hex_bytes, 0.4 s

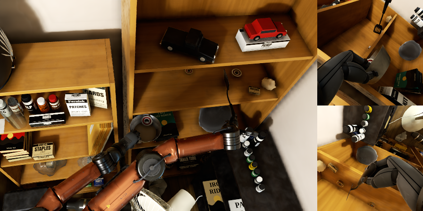R 420 1008 583, 36 9 93, 1 99 -10, 3, tips 13 32 105, 20 63 109, 4 32 88, -9 36 47. L 18 1146 525, 35 81 47, -52 58 -63, 0, tips 13 -33 104, 17 -43 106, 4 -42 105, -10 -46 101. Camera 2214, 8 85 52, 100 -10 0

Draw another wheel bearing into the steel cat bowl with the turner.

7B479081387795389FFFF800800800800800800800800800800800800800800800800800800FFA800800800800800800800800800800800800
